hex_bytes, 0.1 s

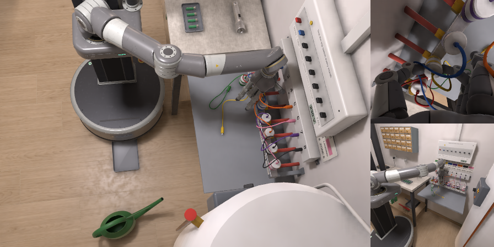R 427 1458 646, 8 100 -2, -79 5 -61, 33, tips 0 -26 156, 30 98 176, 0 29 160, -30 102 174. Base. Camera 1597, 6 95 31, 100 -6 0

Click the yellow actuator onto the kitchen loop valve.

7FD80583F800800800E1E800800800800800800800800800800800800800800800
